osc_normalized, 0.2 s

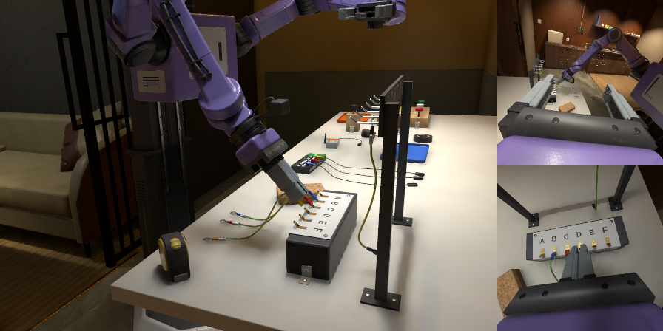R 613 -409 100, 66 8 -75, 12 -99 0, 4. L 565 94 425, -17 -98 -7, -99 17 2, 94. Camera 898 -1021 354, -51 81 -29, 85 52 -4

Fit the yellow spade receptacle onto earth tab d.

[0.020, 0.008, -0.016, 0.000, 0.000, 0.000, 1.00, 0.000, 0.000, 0.000, 0.000, 0.000, 0.000, -1.00]
